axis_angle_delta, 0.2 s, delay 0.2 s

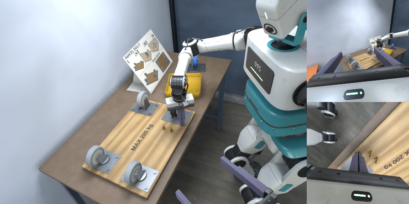R 433 -125 74, -1 0 -100, 100 1 -1, 3. L 461 406 427, 46 -89 -7, -89 -46 3, 128. Base. Camera 536 686 919, 2 -77 -64, -98 10 -15

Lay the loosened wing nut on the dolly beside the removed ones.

right position: 1.9 2.5 -2.9; rotation: 0.43 -0.89 0.11 0.6; gripper: 0.0
left position: 0.0 0.0 0.0
base: 0.0 0.0 0.0
